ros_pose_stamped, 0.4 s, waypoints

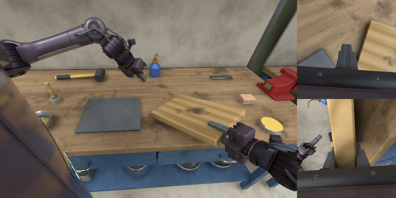R 526 -100 112, 31 88 -35, -5 -35 -93, 30. L 559 259 154, 57 -18 -80, 11 -95 29, 0. Camera 142 -124 502, 58 49 -64, 66 -75 2
right_pose: {position: {x: 0.5255, y: -0.0996, z: 0.1116}, orientation: {x: -0.814, y: 0.112, z: -0.115, w: 0.559}}
right_gripper: {position: 0.0300}
left_pose: {position: {x: 0.5589, y: 0.2594, z: 0.1541}, orientation: {x: 0.944, y: 0.097, z: 0.289, w: 0.125}}
left_gripper: {position: 0.0000}

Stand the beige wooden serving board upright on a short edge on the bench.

right_pose: {position: {x: 0.5858, y: -0.1331, z: 0.1512}, orientation: {x: -0.863, y: 0.010, z: -0.062, w: 0.501}}
right_gripper: {position: 0.0005}
left_pose: {position: {x: 0.5584, y: 0.2594, z: 0.1543}, orientation: {x: 0.944, y: 0.090, z: 0.290, w: 0.126}}
